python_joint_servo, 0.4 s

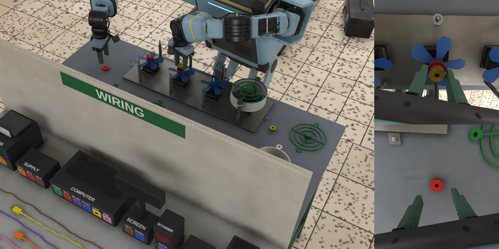R joints 96 75 -84 102 -95 83 -84, 440 -454 70, 0 0 -100, 93 36 0, 54. L joints 130 -8 -110 103 -74 65 97, 316 -102 115, 0 0 -100, -12 -99 0, 34. Torso joints 457. Base. Camera 1610 856 1445, -56 -40 -73, -59 81 1
right.servo_j([1.667, 1.315, -1.464, 1.788, -1.665, 1.448, -1.464])
right.gripper.move(0.054)
left.servo_j([2.272, -0.138, -1.913, 1.796, -1.289, 1.127, 1.693])
left.gripper.move(0.034)
torso.move(0.457)
base.move(0.000, 0.000, 0.000)

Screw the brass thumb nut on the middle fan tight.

right.servo_j([1.671, 1.317, -1.461, 1.791, -1.664, 1.451, -1.462])
left.servo_j([2.380, -0.179, -1.992, 1.797, -1.178, 1.019, 2.536])
torso.move(0.456)
